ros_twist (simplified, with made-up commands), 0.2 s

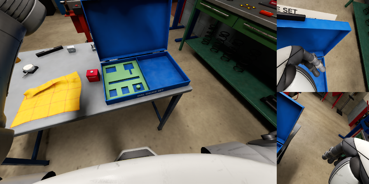R 467 -487 1218, 0 0 -100, 100 0 0, 104, tips 9 -10 133, 25 112 135, 7 113 135, -11 113 131. L 641 -147 1202, -45 -77 -44, -68 -2 74, 73, tips 12 -8 134, 26 -97 135, 6 -96 135, -11 -43 71. Base. Head -8 54. Camera 127 -13 1270, 58 -8 -81, -14 -99 0

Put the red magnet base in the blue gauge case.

right_twist: {linear: {x: -0.001, y: -0.002, z: 0.000}, angular: {x: 0.00, y: 0.00, z: 0.00}}
right_gripper: {position: 0.104}
right_thumb: {thumb_x: 0.000, thumb_y: 0.000, thumb_z: 0.000}
right_index: {index_x: 0.000, index_y: 0.000, index_z: 0.000}
right_middle: {middle_x: 0.000, middle_y: 0.000, middle_z: 0.000}
right_ring: {ring_x: 0.000, ring_y: 0.000, ring_z: 0.000}
left_twist: {linear: {x: -0.035, y: 0.182, z: -0.150}, angular: {x: 0.50, y: -0.35, z: -0.22}}
left_gripper: {position: 0.064}
left_thumb: {thumb_x: 0.000, thumb_y: 0.000, thumb_z: 0.000}
left_index: {index_x: 0.000, index_y: 0.021, index_z: 0.001}
left_middle: {middle_x: 0.000, middle_y: 0.008, middle_z: 0.000}
left_ring: {ring_x: 0.000, ring_y: 0.000, ring_z: 0.000}
cmd_vel: {linear: {x: 0.000, y: 0.000}, angular: {z: 0.00}}
head: {pan: 0.00, tilt: 0.00}
